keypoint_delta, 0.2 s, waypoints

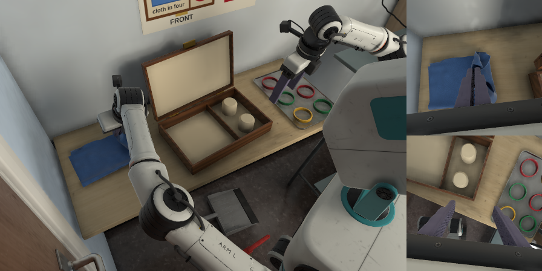R 258 640 706, -15 98 15, 72 0 69, 82. L -256 744 627, -34 87 36, 82 10 56, 4. Base. Camera 1652, 2 77 64, 100 -2 0

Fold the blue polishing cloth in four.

R500500501 L428531453495498501488496496 B500500500
